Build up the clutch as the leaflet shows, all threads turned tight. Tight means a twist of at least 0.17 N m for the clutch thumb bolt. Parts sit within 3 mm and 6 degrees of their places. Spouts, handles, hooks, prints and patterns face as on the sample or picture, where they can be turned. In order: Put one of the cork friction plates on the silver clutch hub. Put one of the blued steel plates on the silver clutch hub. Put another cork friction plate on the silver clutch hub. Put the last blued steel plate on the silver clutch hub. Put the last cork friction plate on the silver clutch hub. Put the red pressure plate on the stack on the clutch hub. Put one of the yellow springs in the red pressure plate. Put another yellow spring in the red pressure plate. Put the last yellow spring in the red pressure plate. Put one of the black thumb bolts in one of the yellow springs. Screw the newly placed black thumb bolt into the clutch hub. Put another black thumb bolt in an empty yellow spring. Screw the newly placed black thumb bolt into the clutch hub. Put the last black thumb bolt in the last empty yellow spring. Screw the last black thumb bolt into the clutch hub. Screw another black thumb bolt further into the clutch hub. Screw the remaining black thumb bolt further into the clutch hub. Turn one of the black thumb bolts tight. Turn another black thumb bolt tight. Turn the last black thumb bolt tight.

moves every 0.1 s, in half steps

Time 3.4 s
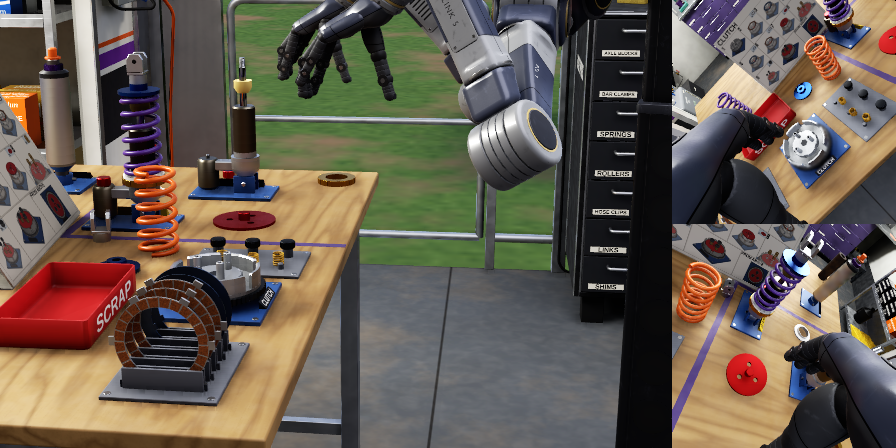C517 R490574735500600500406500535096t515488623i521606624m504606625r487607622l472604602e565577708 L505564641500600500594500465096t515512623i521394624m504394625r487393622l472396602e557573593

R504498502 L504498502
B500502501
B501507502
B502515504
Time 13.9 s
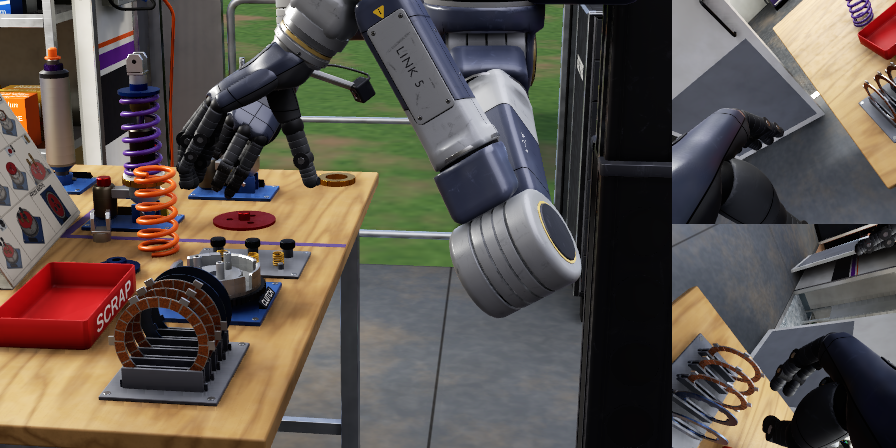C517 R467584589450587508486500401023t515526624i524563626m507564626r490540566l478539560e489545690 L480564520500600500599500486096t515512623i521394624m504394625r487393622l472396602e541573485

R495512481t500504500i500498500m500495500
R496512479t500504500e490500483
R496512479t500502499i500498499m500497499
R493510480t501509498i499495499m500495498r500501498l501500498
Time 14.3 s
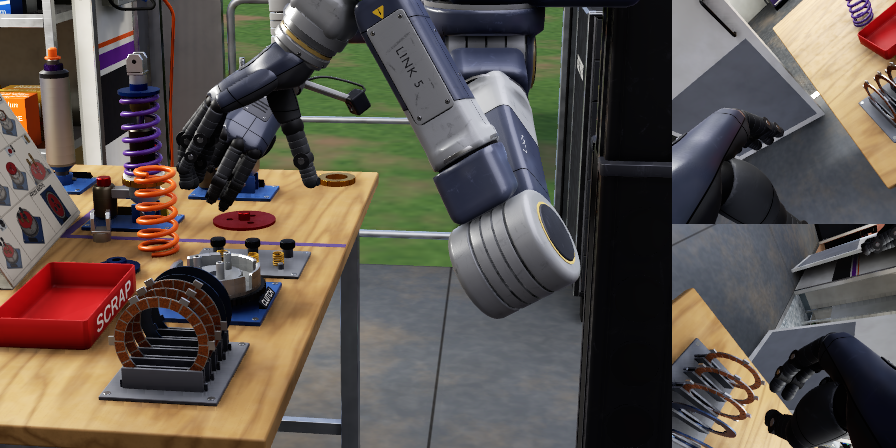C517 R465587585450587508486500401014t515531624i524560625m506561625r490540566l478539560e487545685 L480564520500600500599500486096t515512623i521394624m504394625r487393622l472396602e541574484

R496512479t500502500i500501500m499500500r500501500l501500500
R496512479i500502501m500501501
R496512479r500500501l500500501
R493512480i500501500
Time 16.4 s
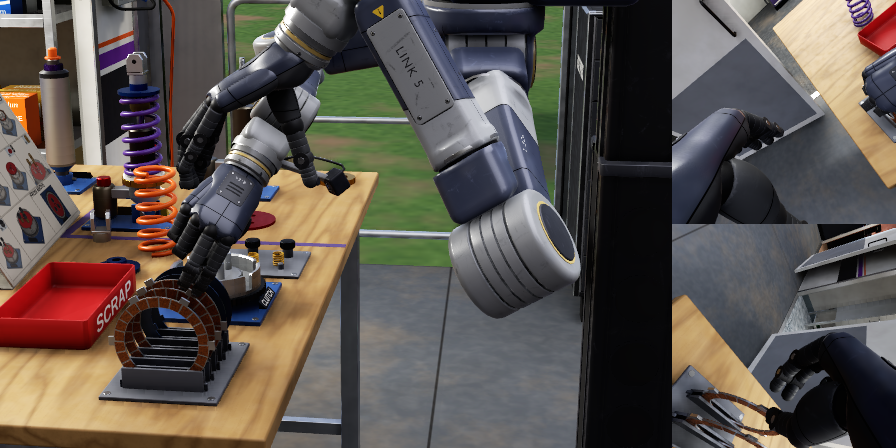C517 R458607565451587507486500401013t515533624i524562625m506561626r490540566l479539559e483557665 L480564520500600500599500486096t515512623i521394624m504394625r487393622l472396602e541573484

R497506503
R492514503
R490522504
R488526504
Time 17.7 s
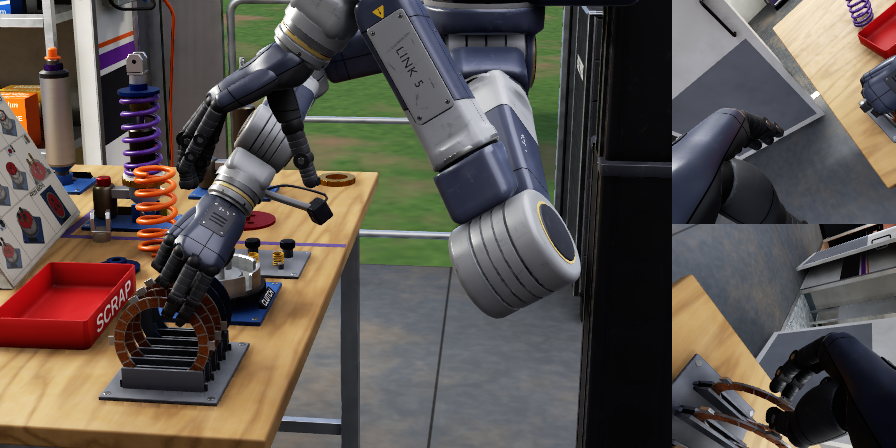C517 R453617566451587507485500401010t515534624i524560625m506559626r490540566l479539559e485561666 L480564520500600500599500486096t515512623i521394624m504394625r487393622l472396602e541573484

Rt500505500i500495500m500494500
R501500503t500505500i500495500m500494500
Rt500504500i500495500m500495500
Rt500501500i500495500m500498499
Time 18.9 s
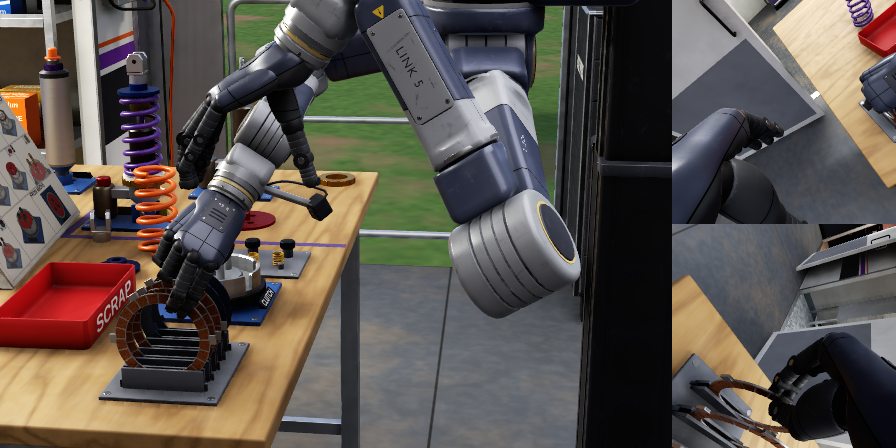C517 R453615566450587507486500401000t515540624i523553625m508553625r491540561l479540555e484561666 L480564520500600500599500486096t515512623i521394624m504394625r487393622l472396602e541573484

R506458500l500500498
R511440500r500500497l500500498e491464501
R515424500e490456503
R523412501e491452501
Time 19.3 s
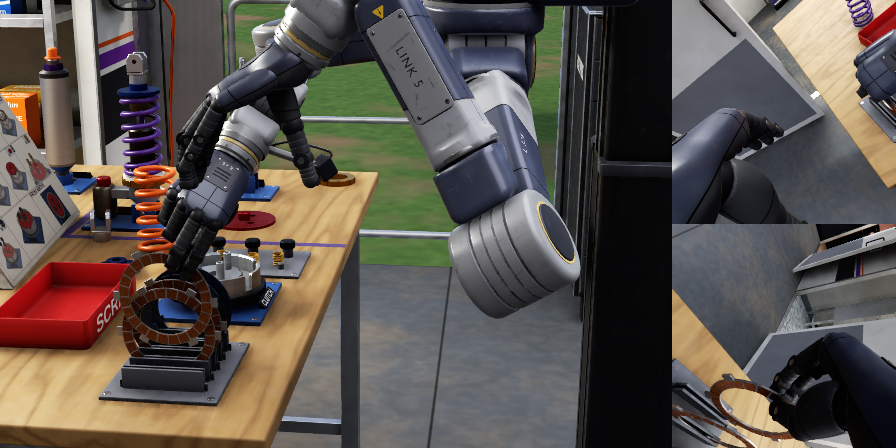C517 R455601566450587507486500401000t515540624i523553625m505553625r491540558l479540553e483554666 L480564520500600500599500486096t515512623i521394624m504394625r487393622l472396602e541573484

R529410503503500499500r499501499l500501499e492446499
R528422516507496499500
R528440531513492499500
R524462551522490500500r500501499l500501499
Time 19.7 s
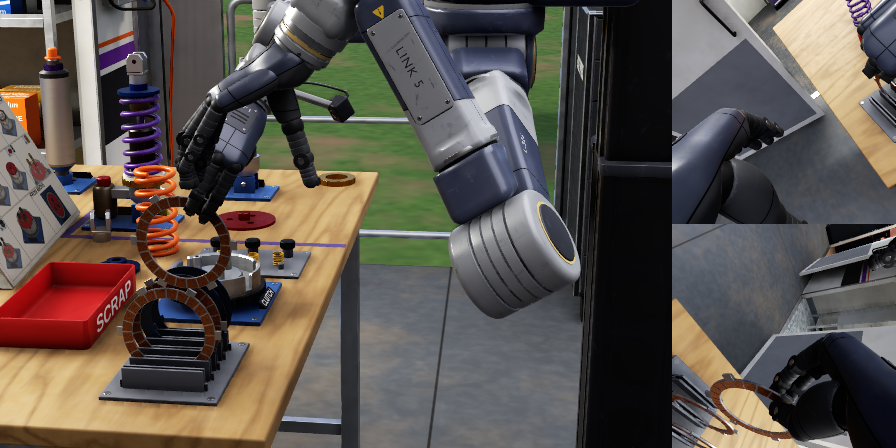C517 R461585570450586511490507401000t515540624i523553625m505553625r490541557l479541552e482543668 L480564520500600500599500486096t515512623i521394624m504394625r487393622l472396602e541573484

R521480565528486501500
R519492575532484500500e508462529
R520496577533484498500t502520491i498490496r500502499e509462530
R521500580534484497500e511466531
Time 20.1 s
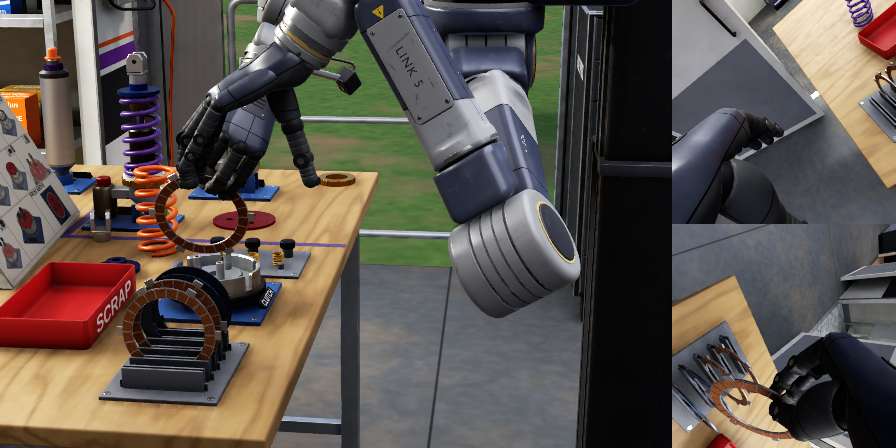C517 R465584587448582526502531405000t515541624i523553625m505553625r490542556l478542551e483534675 L480564520500600500599500486096t515512623i521394624m504394625r487393622l472396602e541573484

R519504579533482498500
R514510577535482499500
R510516575535484499500
R506526574533484498500e511484522
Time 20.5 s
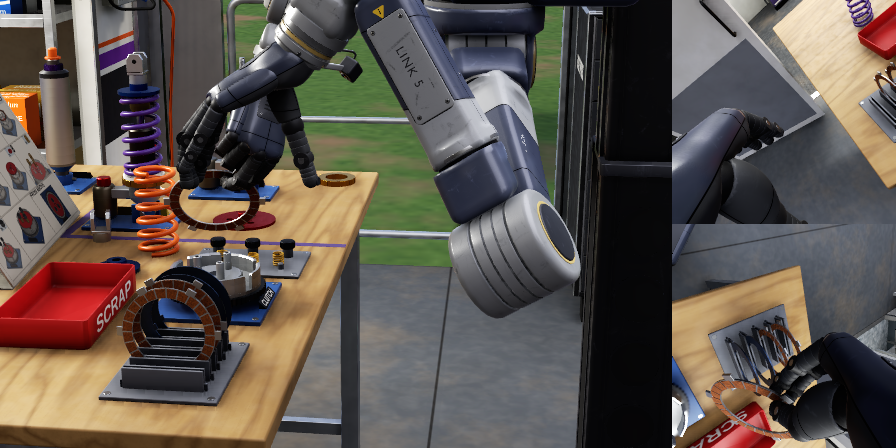C517 R467586604444574538514554417000t515541623i523553625m505553625r490543556l478542551e486530681 L480564520500600500599500486096t515512623i521394624m504394625r487393622l472396602e541573484

R502534574533484498500
R500536574535484499500
R501538572535484499500
R497540570533482498500
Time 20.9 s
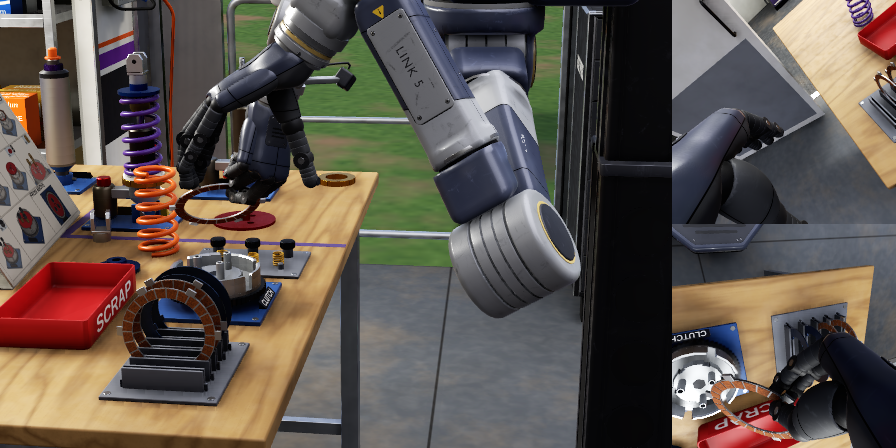C517 R467595621439562549524573436000t515541623i523553625m505553625r490543556l478542551e488528686 L480564520500600500599500486096t515512623i521394624m504394625r487393622l472396602e541573484

R498542568533482498500e504498510
R498546562532484500500e500496496
R498550553532484500500
R497552540529484499500
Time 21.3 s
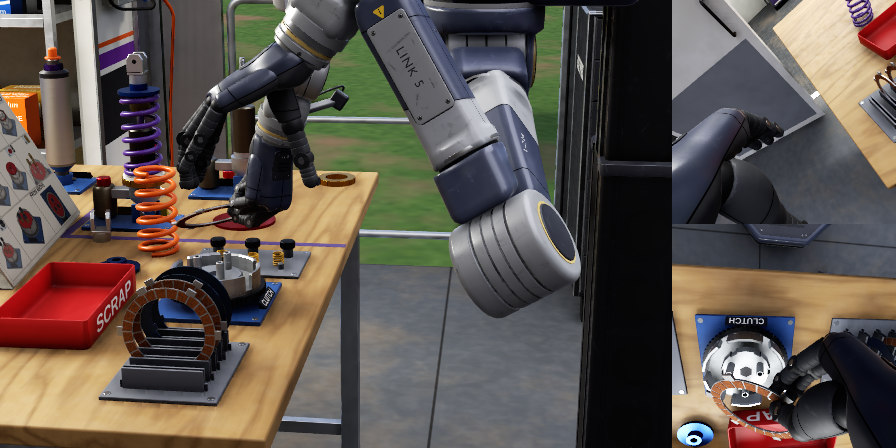C517 R465605634432550554532586460000t515541623i523553625m505553625r490543556l478542551e488529686 L480564520500600500599500486096t515512623i521394624m504394625r487393622l472396602e541574484

R497552529524488499500
R498546521517492501500
R499538513511494500500
R500526504
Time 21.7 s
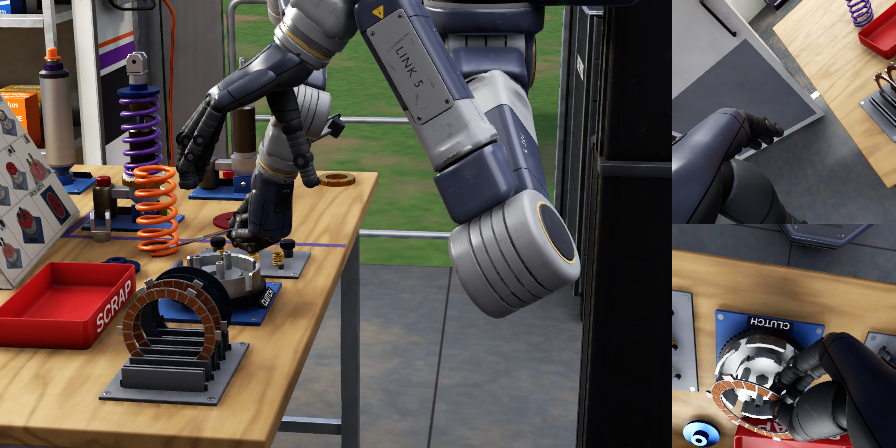C517 R464615637429544556534590473000t515541623i523553625m505553625r490543556l478542551e486533682 L480564520500600500599500486096t515512623i521394624m504394625r487393622l472396602e541573484

R502516501
R502506501500500500500
hold
hold
R503500503t501520492
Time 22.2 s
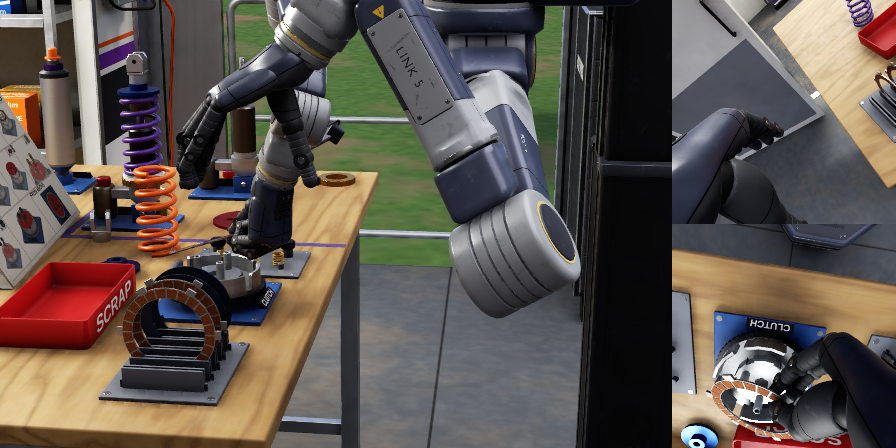C517 R464616637429543556534590473000t515541623i523553625m505553625r490543556l478542551e485535681 L480564520500600500599500486096t515512623i521394624m504394625r487393622l472396602e541573484

R502502505500498496500
R500504506499496491500
R498508506499496491500e502496505
R500512504500498494500
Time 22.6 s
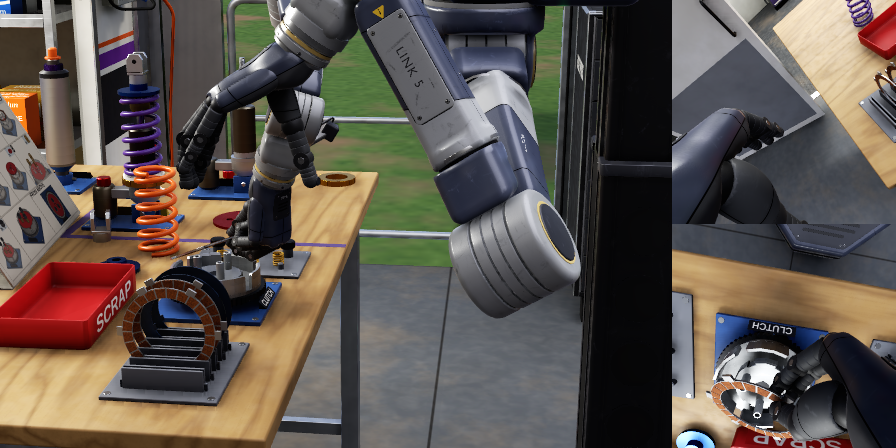C517 R464617638430547554539588474000t514540624i523553625m505553625r490543556l478542551e486535682 L480564520500600500599500486096t515512623i521394624m504394625r487393622l472396602e541574484

R500514504500498496500
R501518503
R501518503
R502516501
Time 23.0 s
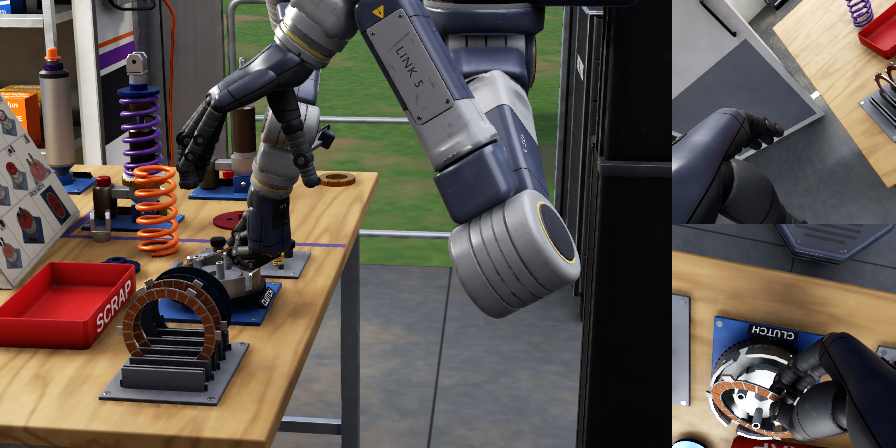C517 R463621639431549553541587474000t514540624i523553625m505553625r490543556l478542551e486537682 L480564520500600500599500486096t515512623i521394624m504394625r487393622l472396602e541573484

R502514501
R504510502
R504506502t501515494i498492497m500492496
R502502501t500505498i499497499m500497499
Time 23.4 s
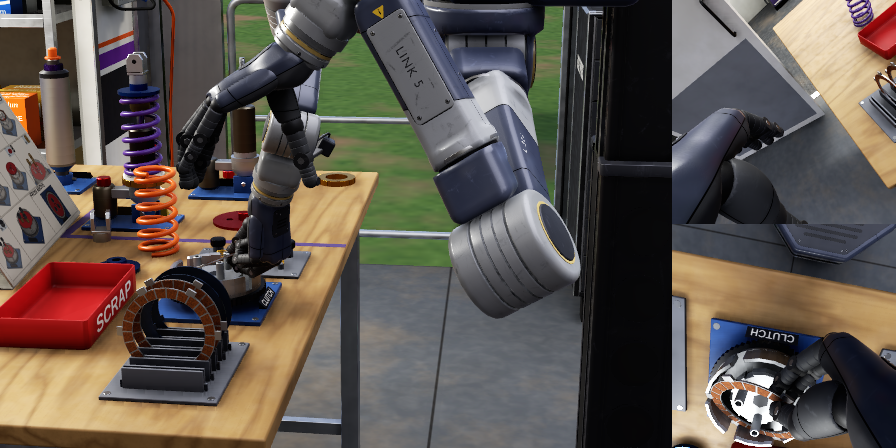C517 R464624639431549553541587474000t514540624i523553625m505553625r490543556l478542551e486539682 L480564520500600500599500486096t515512623i521394624m504394625r487393622l472396602e541573484

Rt500499500i500501500m500501500
Rt500498500i500502500m500502500
Rt500497500i500504500m500503500
Rm500503500
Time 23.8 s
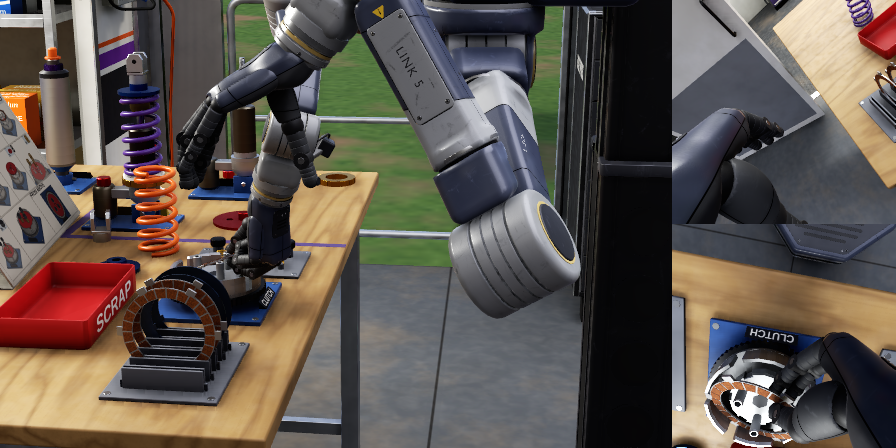C517 R464624638431549553541587474003t514538624i523556625m505555626r490543556l478542551e485539682 L480564520500600500599500486096t515512623i521394624m504394625r487393622l472396602e541573484

hold
hold
hold
hold
R502496501
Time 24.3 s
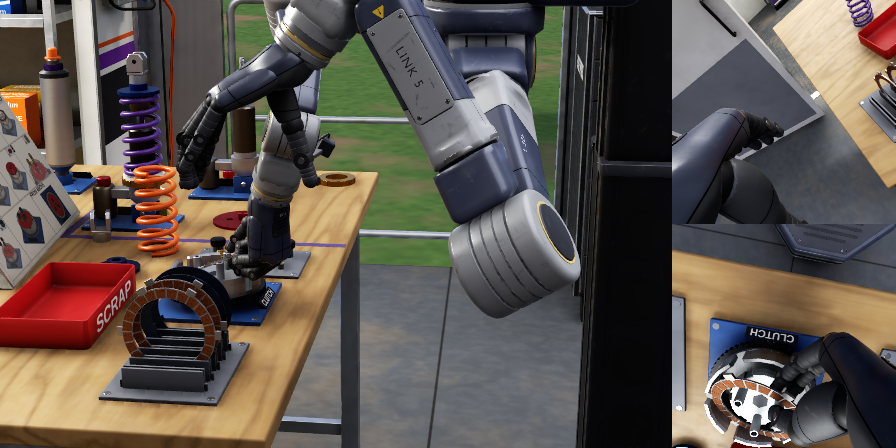C517 R464624638431549553541587474006t514536624i523558625m505557626r490543556l478542551e486539682 L480564520500600500599500486096t515512623i521394624m504394625r487393622l472396602e541574484

hold
R504496502
R506498500
R508500497
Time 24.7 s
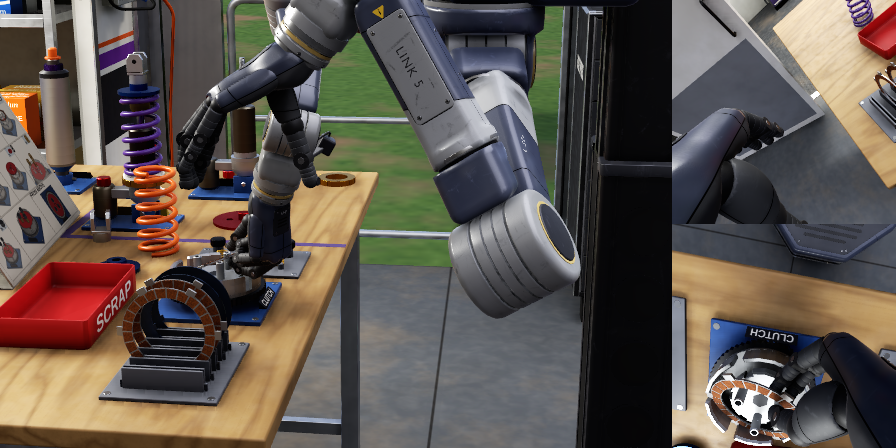C517 R464623638431549553541587474006t514536624i523558625m505557626r490543556l478542551e486538682 L480564520500600500599500486096t515512623i521394624m504394625r487393622l472396602e541573484

R511502494
R514504493
R515506491
R517508490
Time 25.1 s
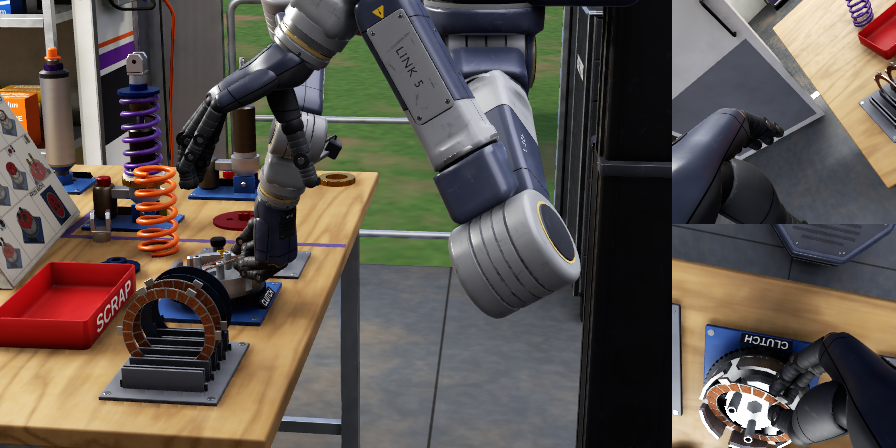C517 R466624636431549553541587474006t514536624i523558625m505557626r490543556l478542551e485540680 L480564520500600500599500486096t515512623i521394624m504394625r487393622l472396602e541573484

R520508489
R521506487
R515502489
R511500494m500501500r500499501l500499501
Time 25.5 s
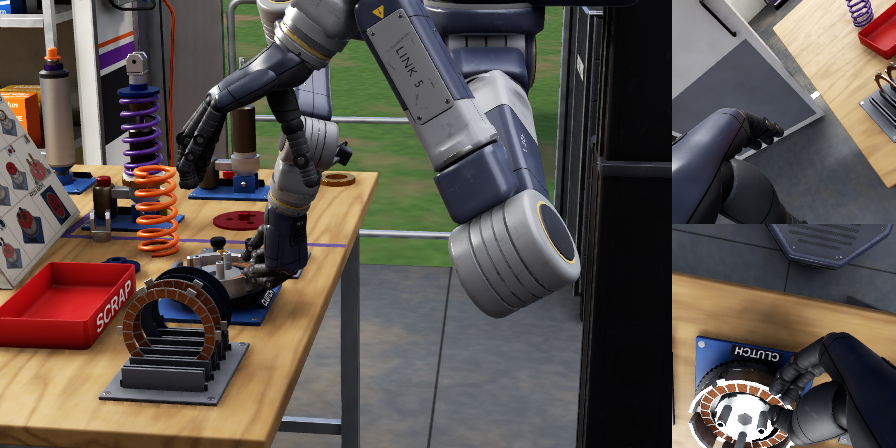C517 R470626633431549553541587474006t514536624i523558625m505557626r490543556l478542551e484542677 L480564520500600500599500486096t515512623i521394624m504394625r487393622l472396602e541573484

Rr500499502
Rt501499500i501501500m501501500r500498506l500498505
Rr500499504l500499504
Rr500497504
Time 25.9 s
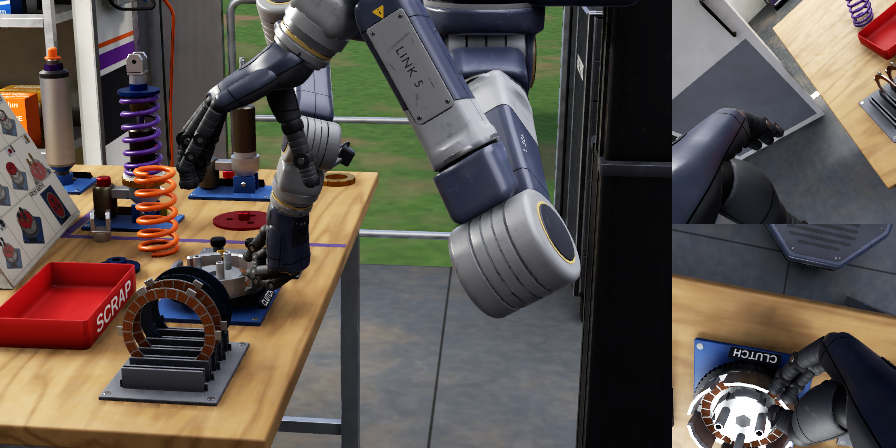C517 R470626633431549553541587474008t515535624i524559625m506558626r490541560l478540555e484542677 L480564520500600500599500486096t515512623i521394624m504394625r487393622l472396602e541573484

R502498501t500497500i500503500m501503499r500499505l501499503
R503494499498502499500l501499503e499490502
R505486498494506498500m500503500
R509474495486510497500r500500502l500500502
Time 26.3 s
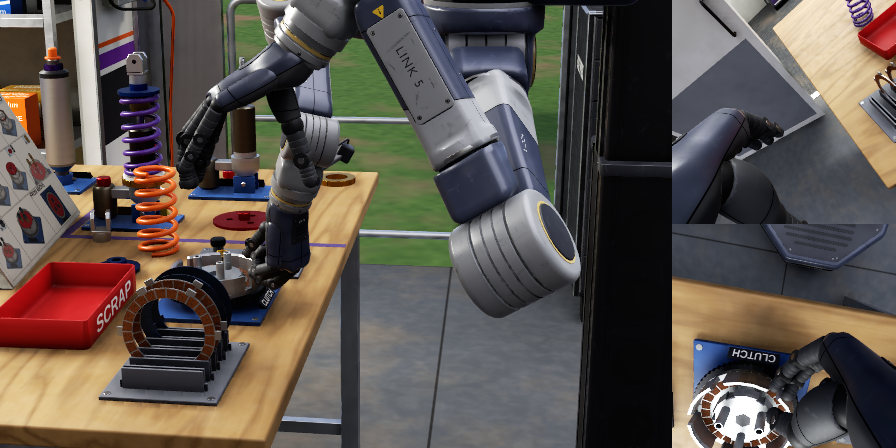C517 R471624633433550554542586471013t515533624i524561625m507561625r490540565l479539558e484541677 L480564520500600500599500486096t515512623i521394624m504394625r487393622l472396602e541573485

R509464493480516496500
R507458488476520495500
R506454481474522494500
R501452470473524493500
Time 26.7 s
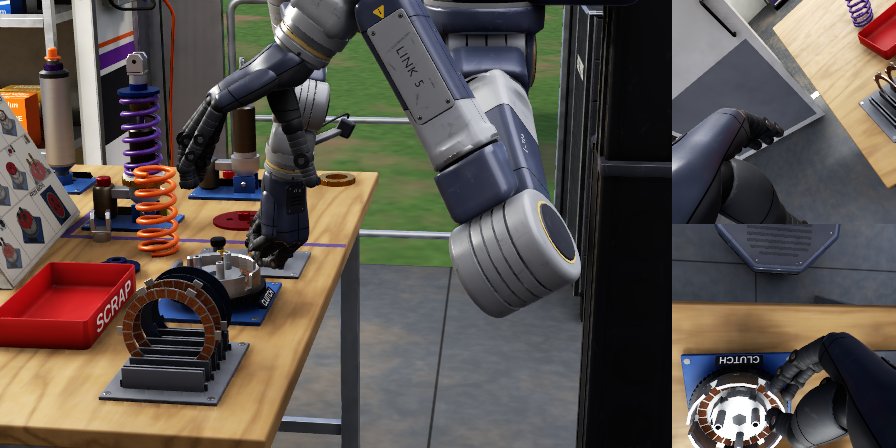C517 R472616630442562553539578451014t515533624i524561625m506562625r490540566l478539559e487538685 L480564520500600500599500486096t515512623i521394624m504394625r487393622l472396602e541574485

R498454462473524493500e507494514
R493456458473524493500e505496513
R490458457473524493500e503502508
R485462457473524493500e502504505
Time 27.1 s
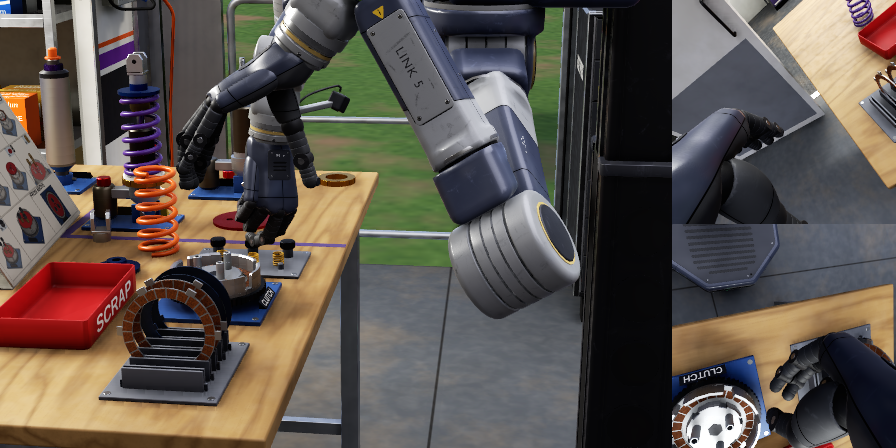C517 R471607620456576548533563430014t515533624i524561625m506562625r490540566l478539559e488538688 L480564520500600500599500486096t515512623i521394624m504394625r487393622l472396602e541573484

R481466457473524493500
R474474457473524493500
R468480457473524493500
R464484457472524495500
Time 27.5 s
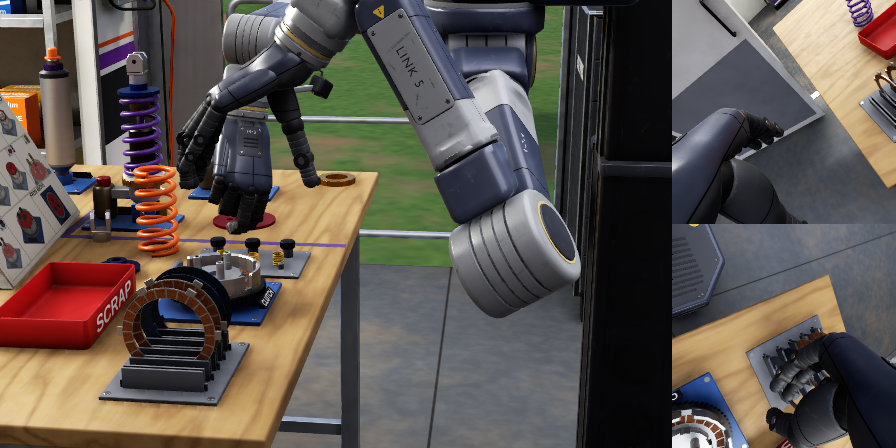C517 R466601610469587537521545413014t515533624i524561625m506562625r490540566l478539559e488541688 L480564520500600500599500486096t515512623i521394624m504394625r487393622l472396602e541574484

R461488458472524495500
R464494461472522495500
R470498464472522495500e501524498
R475506466473524493500
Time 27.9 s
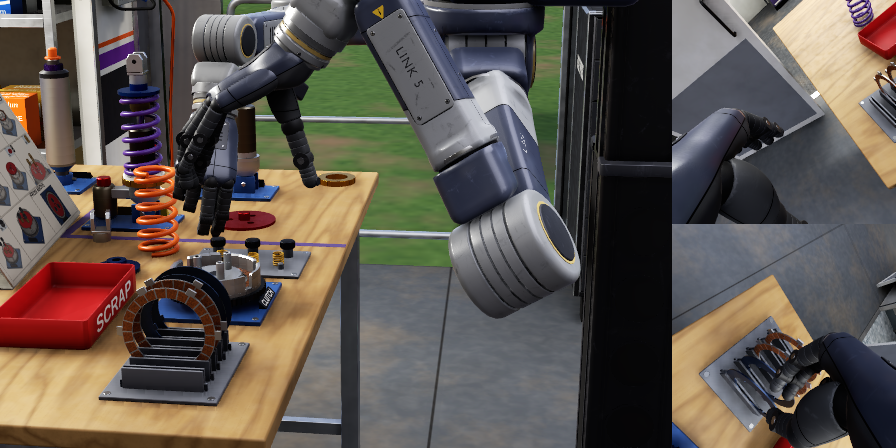C517 R458600600479595523506524403014t515533624i524561625m506562625r490540566l478539559e488547687 L480564520500600500599500486096t515512623i521394624m504394625r487393622l472396602e541574484

R478512469473524493500
R483516473474522496500
R487520479477518497500
R489524485482514497500
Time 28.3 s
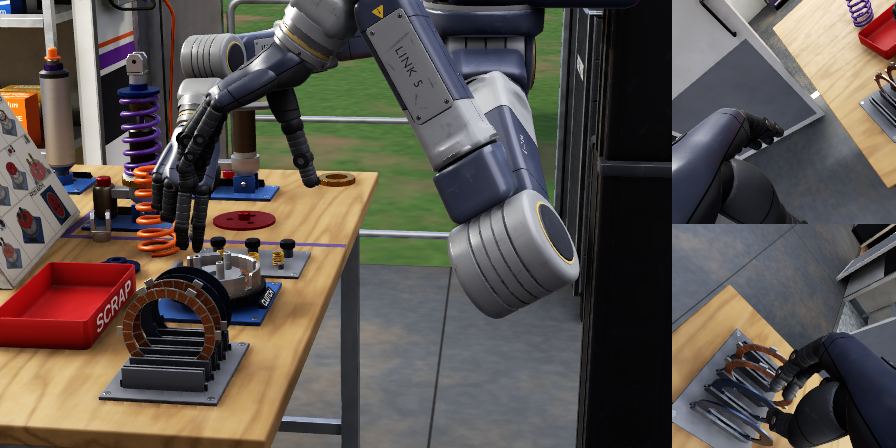C517 R454604593486599507490506401014t515533624i524561625m506562625r490540566l478539559e489555687 L480564520500600500599500486096t515512623i521394624m504394625r487393622l472396602e540573484

R491526490488510497500
R494530498
R497532501
R499530502e503512497
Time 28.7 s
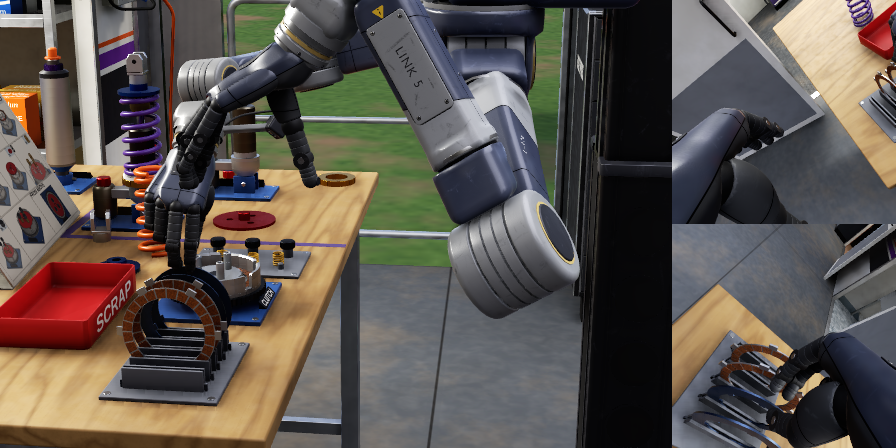C517 R452610591488599502486501401014t515533624i524561625m506562625r490540566l478539559e491561687 L480564520500600500599500486096t515512623i521394624m504394625r487393622l472396602e541573484

R499526502e503506499
R501518503
R501510503
hold
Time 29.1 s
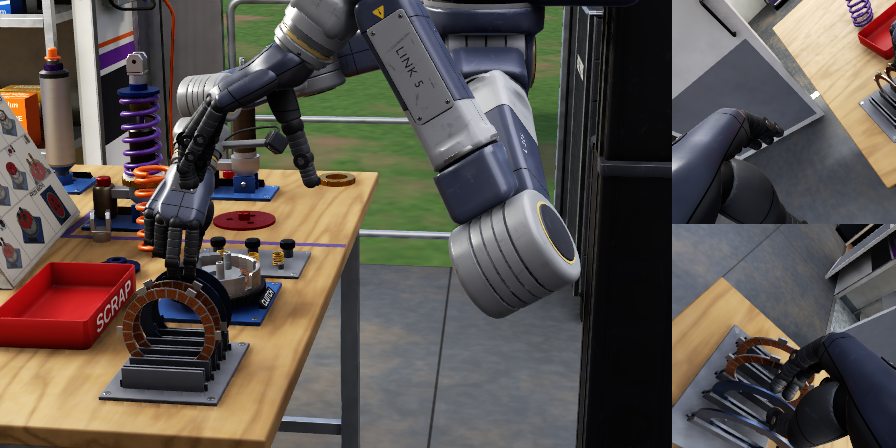C517 R451615591487599503486501401014t515533624i524561625m506561625r490540566l478539559e491562687 L480564520500600500599500486096t515512623i521394624m504394625r487393622l472396602e541574484

R502500501
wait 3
R502500501t500503500i500496500m500496500
Rt500504500i500495500m500495500
Ri500495500m500495500
